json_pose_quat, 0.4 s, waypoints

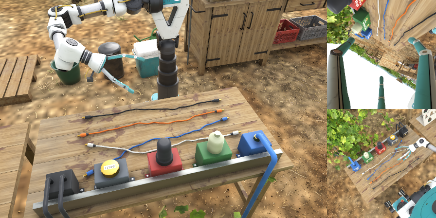R 503 -293 1056, 24 83 -51, -97 22 -10, 175, tips 0 -96 200, 83 48 200, -83 48 200. Base. Camera 1381 -362 1705, -70 16 -69, 24 97 -1
{"arm": {"position": [0.503, -0.293, 1.056], "rotation": [0.411, -0.561, 0.663, 0.275], "gripper": 0.175, "thumb": [0.000, -0.096, 0.200], "index": [0.083, 0.048, 0.200], "middle": [-0.083, 0.048, 0.200]}, "base": [0.000, 0.000, 0.000]}

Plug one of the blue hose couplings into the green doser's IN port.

{"arm": {"position": [0.563, -0.166, 0.981], "rotation": [0.497, -0.678, 0.481, 0.249]}}
